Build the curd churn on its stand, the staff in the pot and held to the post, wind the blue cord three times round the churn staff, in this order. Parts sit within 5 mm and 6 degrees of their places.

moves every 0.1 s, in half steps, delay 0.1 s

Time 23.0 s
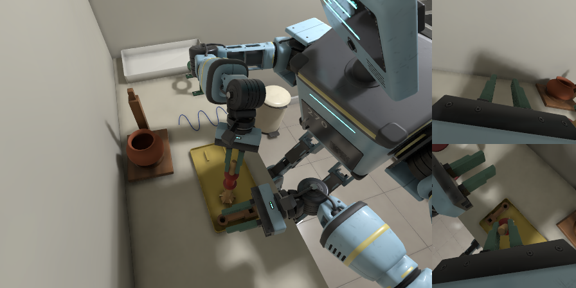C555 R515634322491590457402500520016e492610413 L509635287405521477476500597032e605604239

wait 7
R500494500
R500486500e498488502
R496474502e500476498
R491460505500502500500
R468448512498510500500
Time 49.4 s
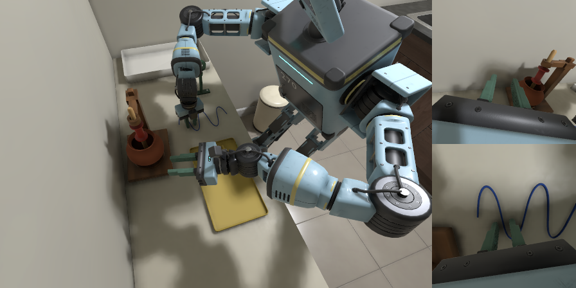C555 R477690410499600500587500549024e478613483 L472634324402520502502500600032e591604287

hold
hold
hold
hold
hold
R504492502
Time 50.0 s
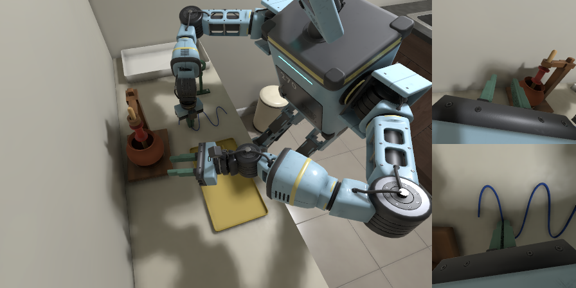C555 R476690409500600500587500549003e478613483 L472634324402521502502500600032e591604287

R504478502
R500452500
R498432500500498500500e501462508
R492422501500488500500e501456506
R483422504502476500500
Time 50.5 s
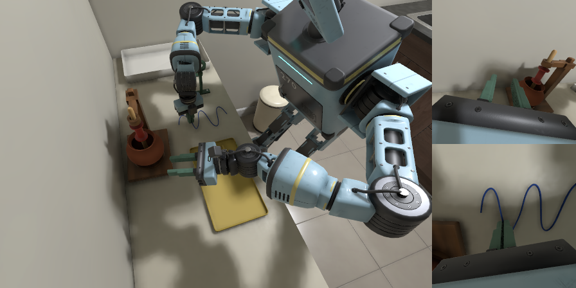C555 R476681410500600500587500550002e478608485 L472634324402521501502500600032e591604287

R471428511504454500500
R456430515504434500500
R450430521504424500500
R449426523502422500500e504470515
R447422523502420500500e507466511
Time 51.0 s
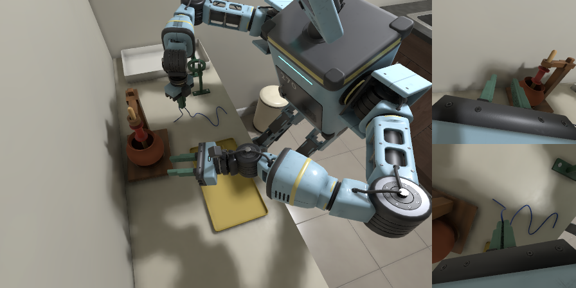C555 R466658414499600502548498588002e479598489 L472634324402521502502500600032e591604287

R446420518500420502500e507470511
R440422516500420500500e506476505
R434422513500420500500
R427428506498422498500
R420434498498422498500
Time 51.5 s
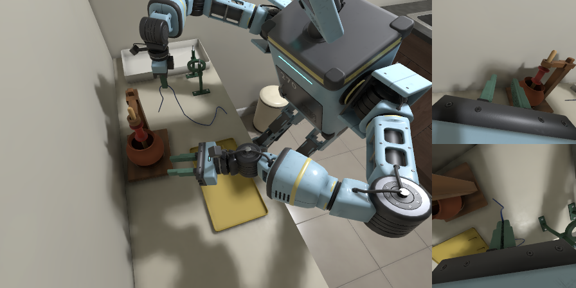C555 R452639418498600501483498599002e480592489 L472634324402520501501500600032e591604287

R415450487500420502500
R418470475501418510500e497486433
R424496462502416518500e500494440
R431512452501416526500e499502450
R435520447501416528500
